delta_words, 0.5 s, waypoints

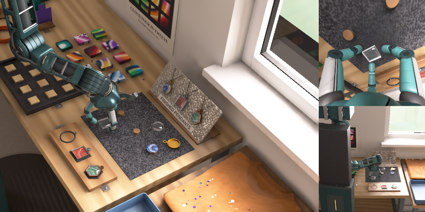R -86 1285 1249, 0 100 0, -49 0 -87, 55, tips 0 -36 153, 31 18 152, -31 18 152. Base. Camera 1300, 5 69 72, 100 -7 0

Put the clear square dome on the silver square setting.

R down 2 tipaway 0 close 31t500512498i489494498m511494498 B500500500
